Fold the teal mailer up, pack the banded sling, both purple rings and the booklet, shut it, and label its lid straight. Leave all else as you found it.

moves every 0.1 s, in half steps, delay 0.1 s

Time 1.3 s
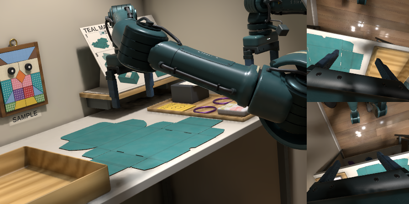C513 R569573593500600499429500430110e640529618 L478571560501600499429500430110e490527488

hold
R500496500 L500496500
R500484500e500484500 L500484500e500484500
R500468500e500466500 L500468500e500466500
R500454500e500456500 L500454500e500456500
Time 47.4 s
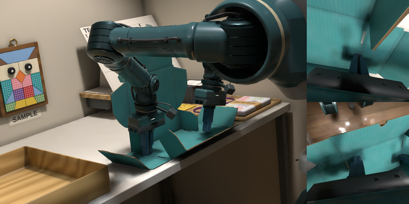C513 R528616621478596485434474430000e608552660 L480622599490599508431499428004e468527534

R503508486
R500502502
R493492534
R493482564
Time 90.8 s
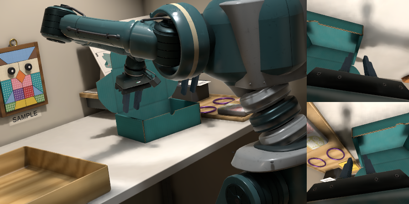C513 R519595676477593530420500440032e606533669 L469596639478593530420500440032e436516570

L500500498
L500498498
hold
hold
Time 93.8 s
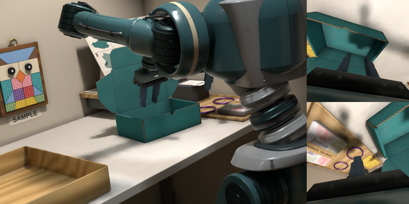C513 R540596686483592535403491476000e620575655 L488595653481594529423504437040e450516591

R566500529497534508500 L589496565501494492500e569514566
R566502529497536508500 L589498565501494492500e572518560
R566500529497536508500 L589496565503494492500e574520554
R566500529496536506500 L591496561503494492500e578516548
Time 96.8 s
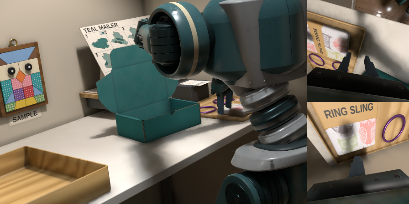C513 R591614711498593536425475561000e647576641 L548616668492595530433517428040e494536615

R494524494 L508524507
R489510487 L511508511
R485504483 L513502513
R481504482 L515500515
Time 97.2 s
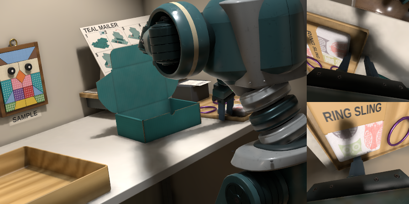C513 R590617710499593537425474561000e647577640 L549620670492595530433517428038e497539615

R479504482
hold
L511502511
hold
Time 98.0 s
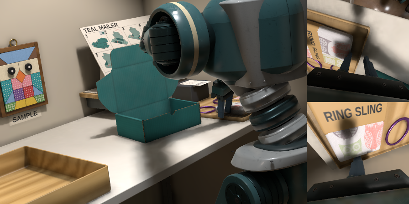C513 R588611709500593536426476563000e645576642 L546614670490596527432513428035e495536615

R429434462487502507500 L456420493502508498500
R417444459487502507500e439498537 L445430490502508498500
R409452459487502507500e444482544 L439438489502508496500
R403468454487502507500e450470546 L433454485502508496500
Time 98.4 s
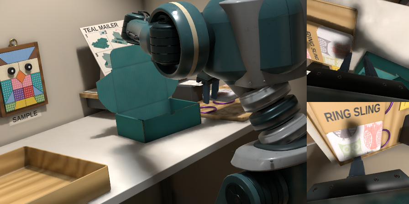C513 R577599704500595531429478567000e637576648 L535602667488596525430510429035e484528613

R399482454487502507500e448466544 L427470484502508498500
R395494452487502507500e447468538 L423482484502508498500
R393500451487500509500e445468536 L423488484502508498500
R393502451487500509500e441470531 L423492482502508496500
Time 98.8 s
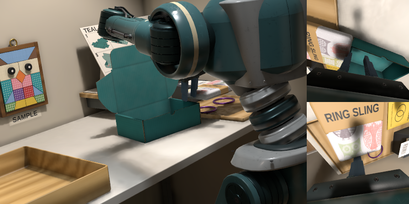C513 R558596696500597525433482572000e625567658 L513597661487596523427506432035e464522604

R395500452487502509500e430482525 L423492482502508498500
R394498449489502509500e426484520 L423490484502508498500
R396500450489502509500e423490514 L423492482502508498500
R395500452489500509500e415496505 L423492482502508498500
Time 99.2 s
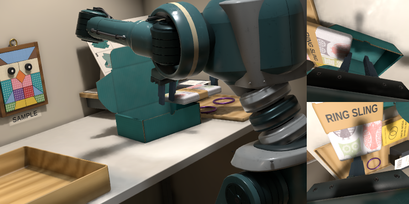C513 R540596689499598519436485575000e612563663 L494597655486597521424504435036e451521593

R393500451487500507500e412502499 L423492482502508498500
R393498451489502507500 L423490484502508500500
R395498452489502509500 L423492484e458498443
R395496452489502509500 L423492482502508498500e463492441
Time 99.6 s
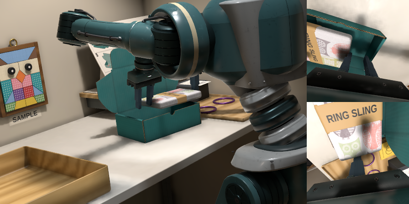C513 R521596681498599513439488578000e595563662 L474597649485597520422501437036e441520581

R401496454489502509500 L429492484502508498500
R431496464 L460492493504506498500
hold
R483496487
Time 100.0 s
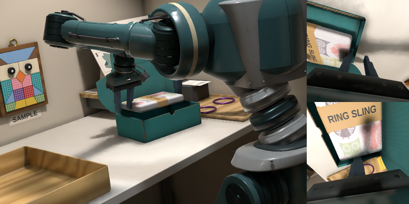C513 R510596676496599510441490580000e584562659 L462597645484597520421499439036e436520573

L517494509
hold
hold
hold
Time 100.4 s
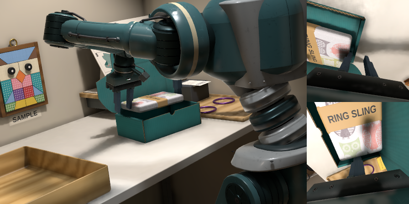C513 R510596677496599510441490580000e584562659 L462597646484597520421499439036e436520573

R483510491498494506500 L519506510504500496500
R480522494498492506500 L519518508504498496500
R480528494498490504500 L522526506504496494500
R481528492498490504500 L522528506504496494500
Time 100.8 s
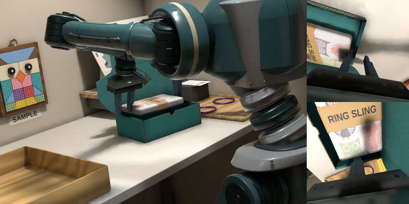C513 R509601678496599509439490578000e584564659 L463601645483597519423499436036e437522574

R483540489 L520540506
R485554489 L519552510
R485562487 L517560511
R485560487 L517556511e509526519
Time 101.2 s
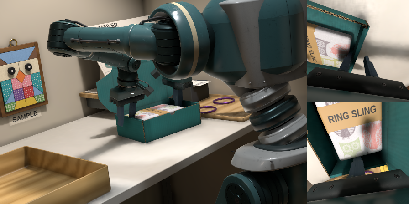C513 R509611678496599509437490577000e585568657 L463612645482597518424499435036e437528576

R485542487 L517538509
R485522487 L519520510
R485514487 L517512509
R485514487 L517508511
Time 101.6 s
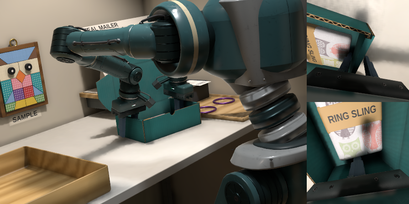C513 R509618678495599510437489577000e585570655 L463619644482597519424499435036e438530578

R485514487 L517506511
hold
hold
R493510491 L510504505
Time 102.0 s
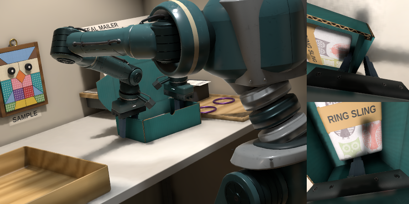C513 R509618678495599510437489577000e585570655 L463619645483597519424499435036e438531578

R498508496 L502502500
R500506496 L502500500
R500500498 L504496502
R498478498 L504474502
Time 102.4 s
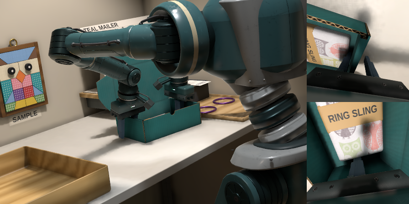C513 R509619678494599509437489577000e586571655 L463619644484597520423501436039e437531576

R498448498 L504446500
R500416496e500468522 L507418491
R508402495500498500540 L510404481e489448467
R526410498502488498540 L506414478500510502500e492452471
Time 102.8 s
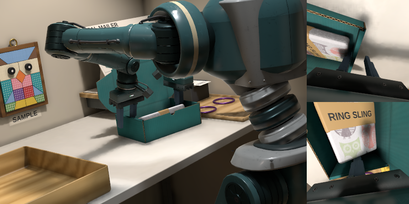C513 R510604677494599508436489576002e587565659 L464604642485597521423501436040e435524572

R548430506502478496540 L500434480497520508500e494464475
R563460515504472494540 L493458483495528510500e496474480
R570484526505466492540e565480519 L491472485495532512500
R571498538507464491540e569470519 L487476485495534514500
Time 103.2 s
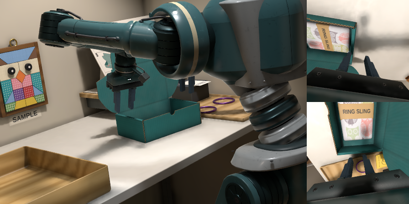C513 R522594680495599511422490562038e597560663 L463594639482596522413495452040e434517567

R568504548507464491540e563474515 L485478483495536514500
R564506553507464491540e554482508 L485480483493536511500
R558510555505464490540 L485480485493534511500
R548516558505464492540 L487480485495534514500
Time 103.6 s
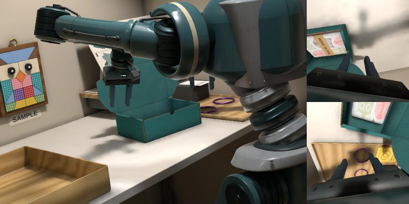C513 R535595691498599514408493538074e609556665 L460589635480595523404485476040e433515562

R534526557507464492536 L487482483495536514500
R501540544507464492500 L485482483495536514500
R472554528507464491500 L485480485495534514500
R468566524507464491500 L485480485493534511500
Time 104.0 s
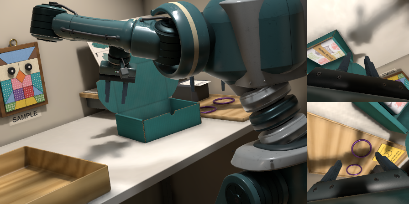C513 R537603701499598518401497513110e608557665 L457585632477594525403475503040e432513557

R482566525507468492500 L485480485493534511500
R495544518504480496500 L487480485495534514500
R498516506 L487480485495536514500
L485480485495536514500e497490468
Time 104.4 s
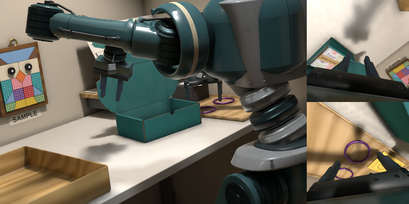C513 R534613704499598521400500497110e605559664 L454581629475593527410468528040e431512551

L485480483495534512500
R500500500500500500500 L487480485495534512500
L487480485495534514500
R500500500 L487480485493536513500
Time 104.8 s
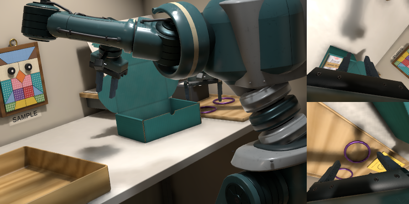C513 R534613704499598521400500497110e605559664 L452577625475592531423462551040e430512544

L485480485493536513500
L485482483495534514500
L487482485495532512500
L493488491497520508500
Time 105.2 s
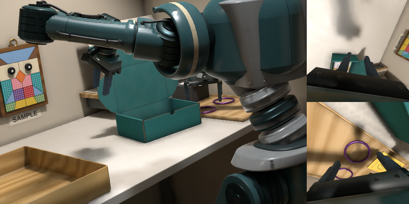C513 R534613704499598521400500497110e605559664 L449573622474591534443458570040e430513537

hold
hold
hold
R496518498
R492532495
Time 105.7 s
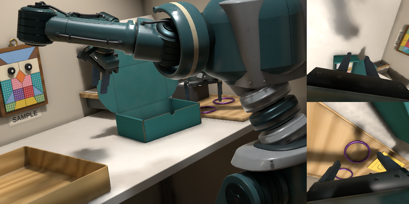C513 R534613704499598521400500497110e605560664 L448572622474590534446457572040e430513536

R494532496
R498522498
R500516500
R500512500
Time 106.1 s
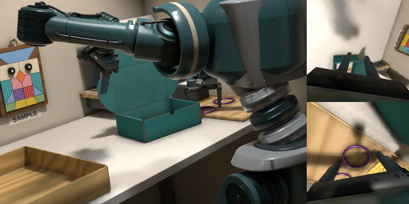C513 R533619703499598521400500497110e604562663 L448572622474590534445457572040e430513536

R500508500
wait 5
R502502500
hold
hold
R500502502500500500486
